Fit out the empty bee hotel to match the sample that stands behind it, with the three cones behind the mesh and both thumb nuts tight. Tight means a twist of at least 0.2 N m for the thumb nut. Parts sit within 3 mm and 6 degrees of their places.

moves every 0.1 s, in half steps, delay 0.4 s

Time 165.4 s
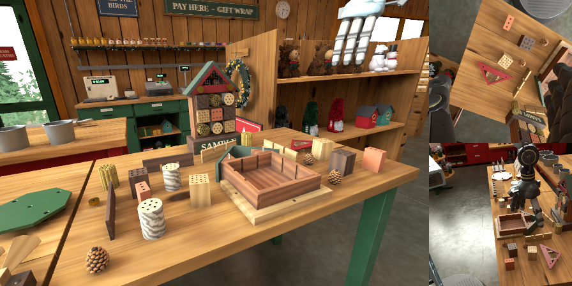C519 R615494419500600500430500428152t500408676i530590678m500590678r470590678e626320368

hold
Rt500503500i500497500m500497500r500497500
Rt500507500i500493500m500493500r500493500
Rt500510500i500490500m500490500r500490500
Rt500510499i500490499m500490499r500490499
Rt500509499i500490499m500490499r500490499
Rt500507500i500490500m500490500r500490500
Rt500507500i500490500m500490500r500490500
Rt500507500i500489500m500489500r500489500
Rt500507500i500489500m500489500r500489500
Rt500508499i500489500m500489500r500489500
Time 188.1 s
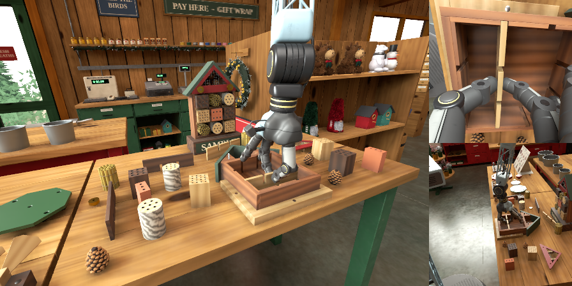C519 R540566368495600509462490592001t500485675i530606672m500510678r470595676e557384384

R500498500
Rt500500499i500500501m500500499
R500496500t500499499i500498502m500500499
R500480500t500495500i500501500m500504499r500502499
R500460500t500490500i500508495m500511499r500515492
R500440500t500487501i500515489m500514500r500517491e503438482
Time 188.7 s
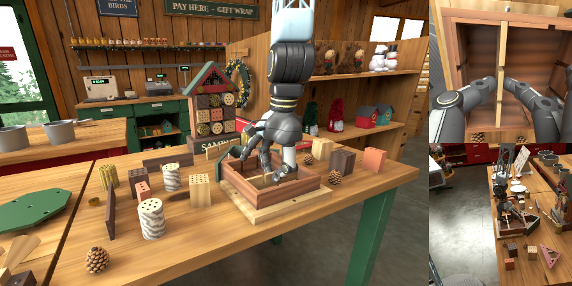C519 R540566368495599509462490592006t500483675i530606671m500512679r470595676e557384384

R501430498t500487501i500512491m500513501r500516490e503428475
R500438500t500488501i500508494m500512501r500515489e501434475
R500454500t500490500i500507494m500510500r500513490e498450478
R500476500i500505495e497474486
Rt500498500i500504496r500504496e495488491
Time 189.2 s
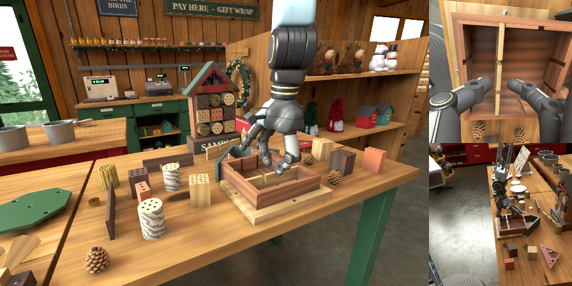C519 R540557368495599509462490592027t500473675i530615665m500523678r470609669e557376382

Ri500504496
Rr500501499
Ri500505496r500505496
Rt500497501i500503497m500503501r500504496
Rt500484504i500494504m500516504r500494504
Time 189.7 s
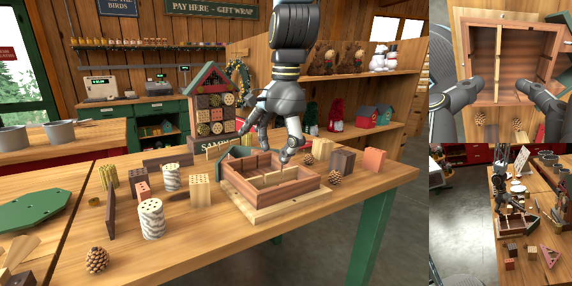C519 R540549368495599509462490592049t500462676i530620661m500535678r470623659e558366378

Rt500464505i500481513m500532504r500480514
Rt500451500i500472517m500546500r500472518
Rt500463497i500475514m500535497r500475514
Rm500521496
Rt500487495m500510497
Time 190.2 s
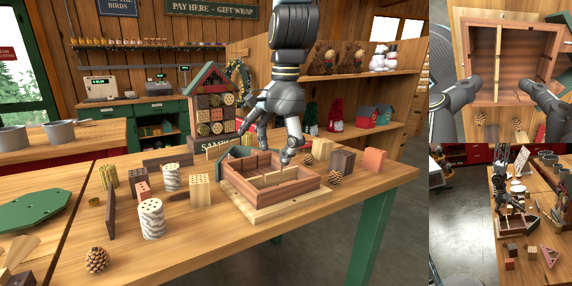C519 R540549368495599509462490592067t500454679i530619662m500545681r470619661e557366378

Rt500492497i500498501
Rt500495498
Rt500502500i500496500m500497500r500495501
Rt500507500i500493500m500493500r500492501
Rt500510500i500491500m500490500r500490500
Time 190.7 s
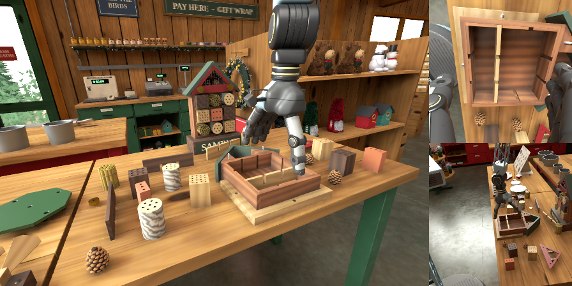C519 R540549368495600509462490592152t500410677i530591678m500588679r470591678e557366378

Rt500510499i500490499m500490499r500490499
Rt500509499i500490499m500490499r500490499
Rt500508500i500490500m500490500r500490500
Rt500507500i500490500m500490500r500490500
Rt500507500i500489500m500489500r500489500
